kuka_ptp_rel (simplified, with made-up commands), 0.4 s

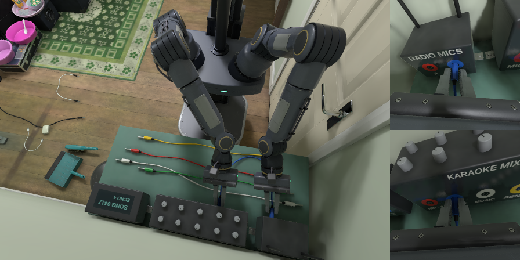R joints -30 68 4 73 76 -32 115, 666 130 60, 79 14 -60, 4 -98 -18, 13. L joints -2 44 -14 102 26 -28 128, 649 308 59, 81 23 -55, 3 -94 -35, 17. Torso joints 487. Base. Camera 751 94 859, -38 -12 -92, -23 97 -4

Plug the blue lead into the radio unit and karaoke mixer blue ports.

R: PTP_REL {A1 -0.07, A2 -0.21, A3 0.00, A4 0.34, A5 -0.23, A6 -0.10, A7 0.30}
R: GRIP(27.4)
L: PTP_REL {A1 -0.02, A2 -0.22, A3 0.05, A4 0.32, A5 -0.07, A6 -0.17, A7 0.04}
L: GRIP(26.9)
SET_base({forward -0.4, left -0.1, turn_left 0.00})
